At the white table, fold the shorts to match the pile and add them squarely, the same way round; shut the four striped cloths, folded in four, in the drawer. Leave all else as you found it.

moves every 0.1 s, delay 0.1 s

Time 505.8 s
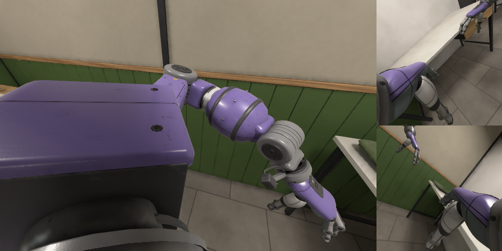C536 R585618189531587540553450568096t515489623i521604625m504604625r487604622e527543104 L568600288500600500417500555096t515511623i521396625m504396625r487395622e493538350 E578536

hold
E492500
E472500
E442500
E409500
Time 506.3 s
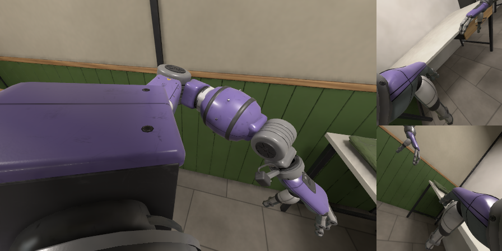C536 R587618194528587541549450572096t515489623i521604625m504604625r487604622e534543106 L564600292500600500413500550096t515511623i521396625m504396625r487395622e485538350 E574536

E380500
E359500
E348500
E347500
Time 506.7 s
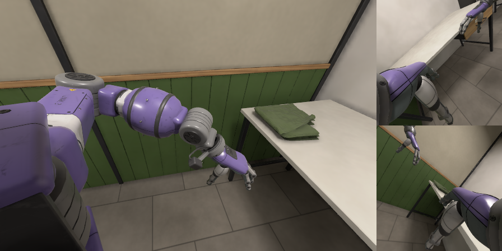C536 R592618241504587550507450586096t515489623i521604625m504604625r487604622e590543138 L524600314500600500400500501096t515511623i521396625m504396625r487395622e427538326 E545536

E356500
E374500
E399500
E433500
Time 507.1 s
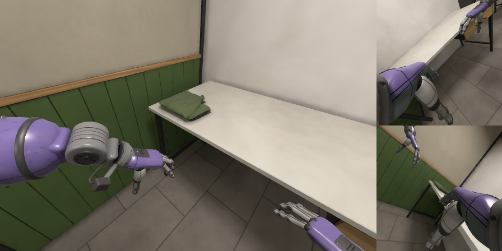C536 R567618291475587543456450575096t515489623i521604625m504604625r487604622e625543205 L469600312500600500418500443096t515511623i521396625m504396625r487395622e383538266 E510536

hold
hold
hold
hold
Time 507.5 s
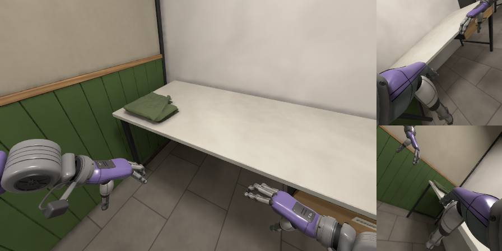C536 R555618301468587538444450566096t515489623i521604625m504604625r487604622e627543227 L455600305500600500428500430096t515511623i521396625m504396625r487395622e378538245 E500536

hold
hold
hold
hold
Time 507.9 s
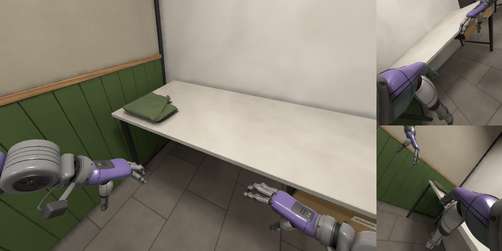C536 R555618301468587538444450566096t515489623i521604625m504604625r487604622e627543227 L455600305500600500429500430096t515511623i521396625m504396625r487395622e378538245 E500536

hold
hold
hold
hold
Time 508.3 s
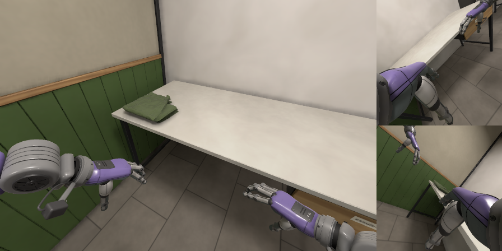C536 R555618301468587538444450566096t515489623i521604625m504604625r487604622e627543227 L455600305500600500429500430096t515511623i521396625m504396625r487395622e378538245 E500536

done
